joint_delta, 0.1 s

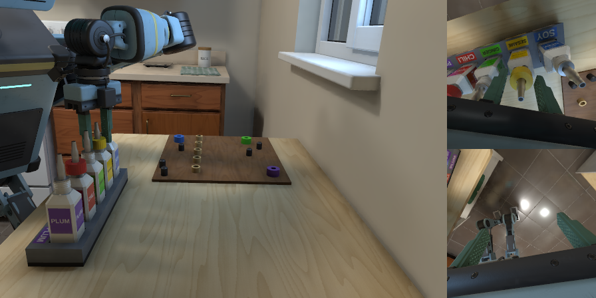R joints 153 62 -78 124 -56 112 -110, 358 -279 1041, 0 0 -100, 0 -100 0, 110. L joints 147 31 -97 116 110 -86 94, 426 96 922, 0 0 -100, -19 98 0, 44. Torso joints 293. Base. Camera 1062 -317 1153, -56 76 -32, 80 60 4

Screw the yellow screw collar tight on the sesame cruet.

L531496467501516526786500 B500500500
